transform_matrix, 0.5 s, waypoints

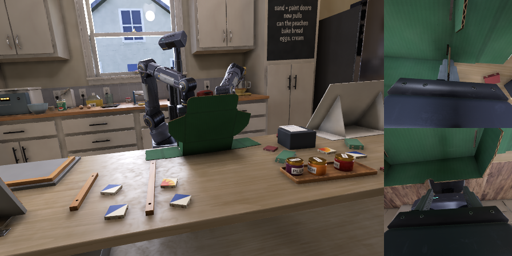R 380 -31 903, -20 0 -98, 1 -100 0, 70. L 560 123 861, 20 0 -98, -2 100 0, 2. Base. Camera 1424 -220 1142, -96 19 -22, 21 98 -6
right matrix: 0.981 0.008 -0.196 0.380 0.007 -1.000 -0.004 -0.031 -0.196 0.002 -0.981 0.903; gripper: 0.070
left matrix: -0.980 -0.015 0.201 0.560 -0.015 1.000 0.003 0.123 -0.201 0.000 -0.980 0.861; gripper: 0.002
base: 0.000 0.000 0.000

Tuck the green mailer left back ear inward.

right matrix: 0.978 0.010 -0.207 0.416 0.009 -1.000 -0.005 -0.030 -0.207 0.003 -0.978 0.882
left matrix: -0.875 -0.009 0.484 0.549 -0.008 1.000 0.005 0.123 -0.484 0.001 -0.875 0.854; gripper: 0.000
